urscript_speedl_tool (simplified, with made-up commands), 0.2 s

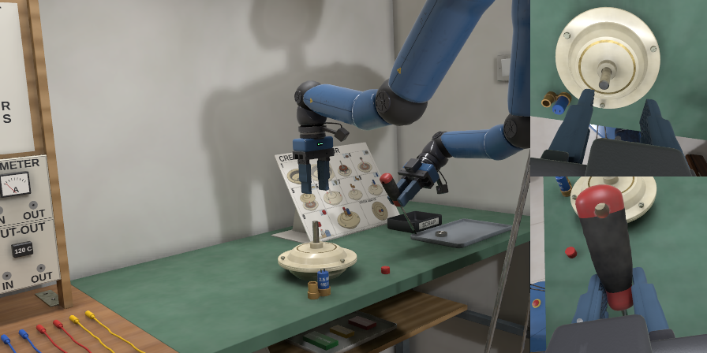R 340 288 1495, -70 58 -41, -52 -4 85, 27. L 110 222 1379, 0 100 1, 80 0 61, 47. Base. Camera 438, -1 14 99, 100 6 0

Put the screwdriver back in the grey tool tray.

right: speedl(in_tool([-0.244, -0.030, -0.157, 0.09, -1.02, -0.10]), a=5)
right: rq_move(254)
left: speedl(in_tool([-0.051, -0.054, 0.155, 0.00, -0.01, -0.08]), a=5)
left: rq_move(127)
set_base([0.000, 0.000, 0.00])
